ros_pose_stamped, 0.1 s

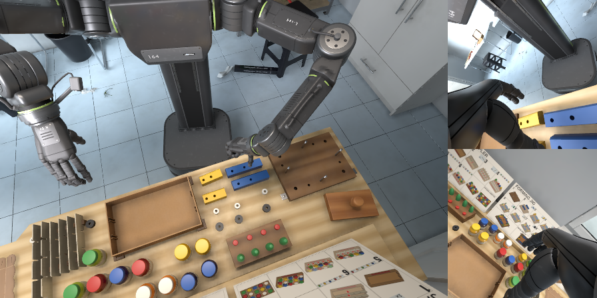R 521 -180 362, 0 0 -100, 97 26 0, 81, tips 13 -10 103, 18 89 104, 3 90 105, -11 90 102, -24 88 86. L 435 196 110, 22 -10 -97, 71 69 9, 75, tips 13 4 104, 20 -83 105, 5 -83 105, -8 -34 55, -18 -33 50. Base. Camera 759 122 845, -44 3 -90, 8 100 -1
right_pose: {position: {x: 0.5214, y: -0.1796, z: 0.3620}, orientation: {x: -0.607, y: -0.794, z: 0.001, w: 0.001}}
right_gripper: {position: 0.0806}
right_thumb: {thumb_x: 0.0125, thumb_y: -0.0104, thumb_z: 0.1033}
right_index: {index_x: 0.0177, index_y: 0.0891, index_z: 0.1042}
right_middle: {middle_x: 0.0033, middle_y: 0.0897, middle_z: 0.1053}
right_ring: {ring_x: -0.0105, ring_y: 0.0900, ring_z: 0.1022}
right_little: {little_x: -0.0236, little_y: 0.0879, little_z: 0.0857}
left_pose: {position: {x: 0.4347, y: 0.1959, z: 0.1104}, orientation: {x: 0.391, y: 0.912, z: -0.004, w: 0.122}}
left_gripper: {position: 0.0748}
left_thumb: {thumb_x: 0.0128, thumb_y: 0.0040, thumb_z: 0.1043}
left_index: {index_x: 0.0198, index_y: -0.0835, index_z: 0.1049}
left_middle: {middle_x: 0.0054, middle_y: -0.0833, middle_z: 0.1053}
left_ring: {ring_x: -0.0082, ring_y: -0.0342, ring_z: 0.0552}
left_little: {little_x: -0.0178, little_y: -0.0327, little_z: 0.0496}
base: {forward: 0.0000, left: 0.0000, turn_left: 0.000}

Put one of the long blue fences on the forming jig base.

right_pose: {position: {x: 0.5214, y: -0.1797, z: 0.3619}, orientation: {x: -0.607, y: -0.794, z: 0.001, w: 0.002}}
right_thumb: {thumb_x: 0.0125, thumb_y: -0.0103, thumb_z: 0.1033}
right_index: {index_x: 0.0178, index_y: 0.0890, index_z: 0.1043}
right_middle: {middle_x: 0.0033, middle_y: 0.0896, middle_z: 0.1053}
right_ring: {ring_x: -0.0106, ring_y: 0.0899, ring_z: 0.1022}
left_pose: {position: {x: 0.4200, y: 0.2080, z: 0.0558}, orientation: {x: 0.525, y: 0.840, z: -0.018, w: 0.137}}
left_gripper: {position: 0.0747}
left_thumb: {thumb_x: 0.0127, thumb_y: 0.0042, thumb_z: 0.1043}
left_index: {index_x: 0.0206, index_y: -0.0831, index_z: 0.1053}
left_ring: {ring_x: -0.0082, ring_y: -0.0343, ring_z: 0.0551}
left_little: {little_x: -0.0176, little_y: -0.0327, little_z: 0.0495}
base: {forward: 0.0001, left: 0.0000, turn_left: 0.000}
